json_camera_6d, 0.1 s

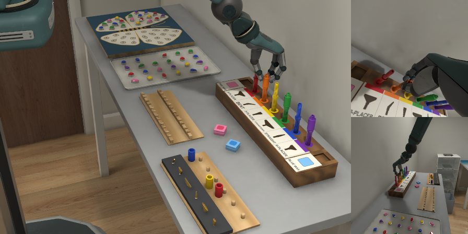R 242 -109 1307, 3 85 52, 99 -9 8, 6, tips 17 36 124, 22 55 125, 3 59 125. Base. Camera 747, -1 -84 -55
{"arm": {"position": [0.242, -0.109, 1.307], "rotation": [-0.116, -0.518, 0.848, 0.993, -0.089, 0.081], "gripper": 0.006, "thumb": [0.017, 0.036, 0.124], "index": [0.022, 0.055, 0.125], "middle": [0.003, 0.059, 0.125]}, "base": [0.000, 0.000, 0.000]}

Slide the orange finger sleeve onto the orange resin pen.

{"arm": {"position": [0.242, -0.109, 1.307], "rotation": [-0.117, -0.519, 0.847, 0.993, -0.090, 0.082], "gripper": 0.000, "thumb": [0.018, 0.036, 0.124], "index": [0.023, 0.055, 0.125], "middle": [0.004, 0.059, 0.125]}, "base": [0.000, 0.000, 0.000]}
